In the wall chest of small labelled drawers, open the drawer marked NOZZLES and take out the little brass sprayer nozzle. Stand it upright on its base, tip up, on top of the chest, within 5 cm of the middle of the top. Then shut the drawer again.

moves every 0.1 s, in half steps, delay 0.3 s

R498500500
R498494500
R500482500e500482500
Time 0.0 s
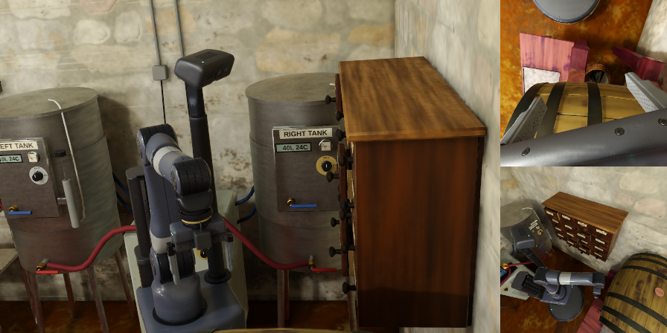C521 R464662515500600500594500533110e434609593

R500466502e500464500
R498454502e500456500
R498446500e500458500
R498450500e500458498
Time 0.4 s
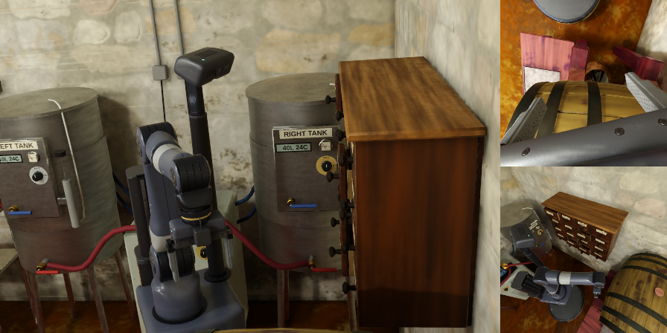C521 R464657515500600500594500533110e434605593

R498458500e500458500
R498462500e500458500
R500464500e500458500
R500476500e500464502
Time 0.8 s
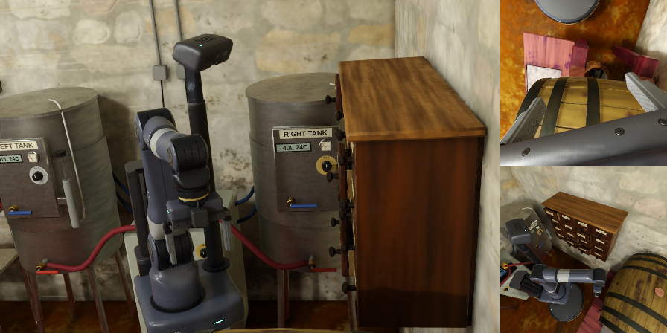C521 R464647515500600500594500533110e435596593

hold
hold
hold
hold
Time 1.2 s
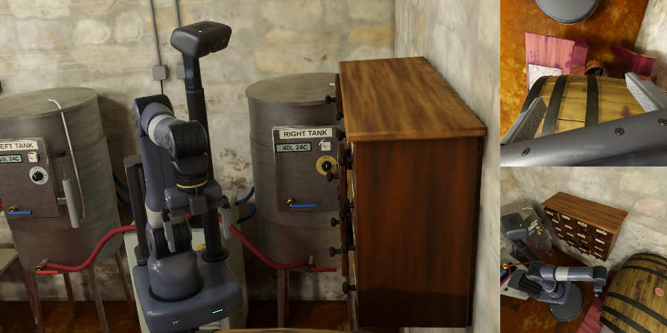C521 R464642515500600500594500533110e435589593

R498498502
R500498504500496498460
R504498508498486496460
R512498516496472494460
R524496528494450490460
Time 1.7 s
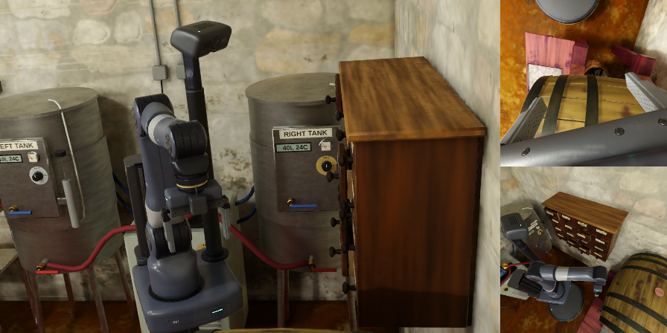C521 R464642515500600500594500533110e434589593

R532494540492430486460
R538494548486412482464
R542494550480404480500
R544492550476402482500
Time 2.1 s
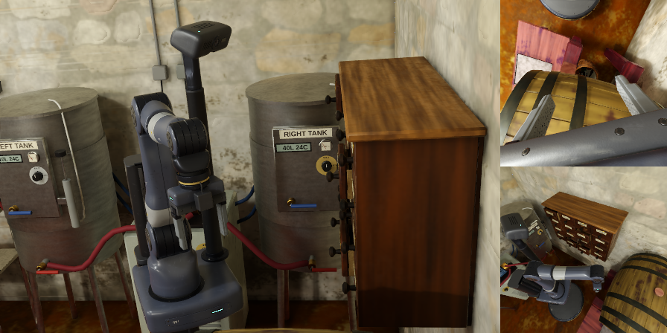C521 R468641519507600497580496559076e432589600

R544492550472402484500
R542494550468404484500
R542492550462404486500
R542492550458406488500
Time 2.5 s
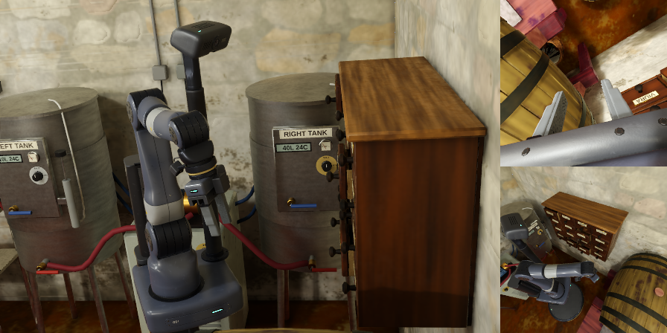C521 R478640530524597492520503598044e427589611

R542492548456408488500
R542492548452410488500
R542492548446412490500
R542492550442416492500
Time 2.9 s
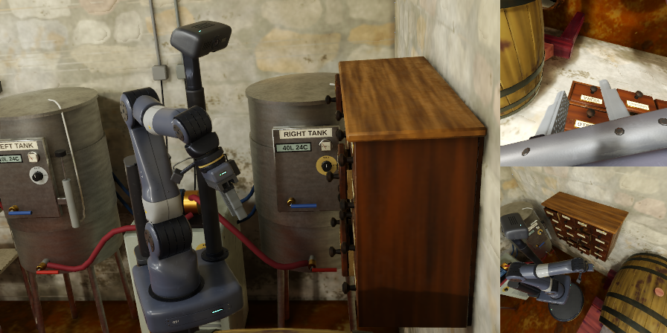C521 R488639541540591487453532582044e419591621

R542490550438418492500
R542490552436420492500
R546490556434426494500
R554488564432434490500
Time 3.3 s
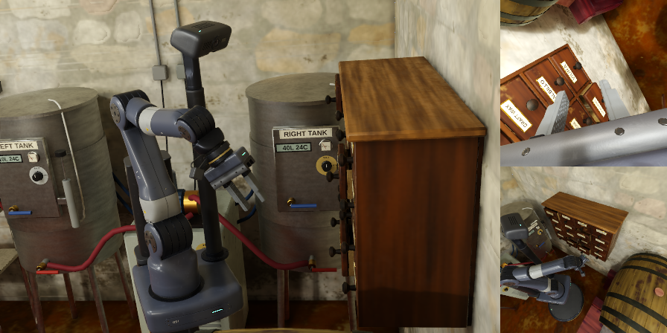C521 R498637552556581482421558517044e410594627

R560488572434440488500
R562488576432446490500
R564488578426448492500
R562486576420446498500
